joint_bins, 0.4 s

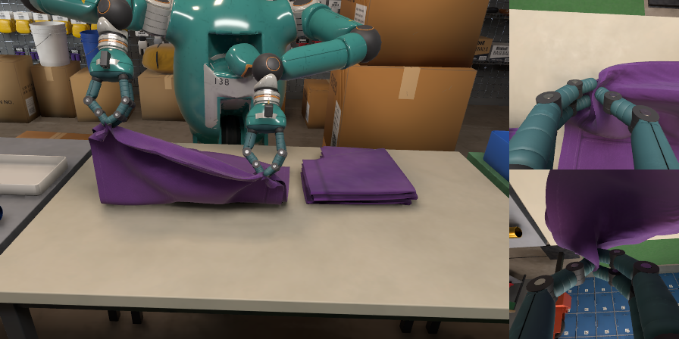R joints 89 83 -75 115 71 -70 -22, 528 -314 241, 53 -8 -84, 17 98 1, 0, tips 0 -7 142, 12 6 144, -12 5 144. L joints 87 35 -77 91 -128 70 -20, 587 13 135, 56 -10 -82, -18 -98 -1, 0, tips 0 9 145, 12 -5 148, -12 -10 145. Torso joints 485. Base. Camera 1349 -141 533, -88 15 -46, 16 99 3

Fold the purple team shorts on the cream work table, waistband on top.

128 129 128 130 128 127 129 0 128 128 128 128 128 128 128 128 128 128 128 128 129 128 129 129 0 128 128 128 128 128 128 128 128 128 128 128 128 128
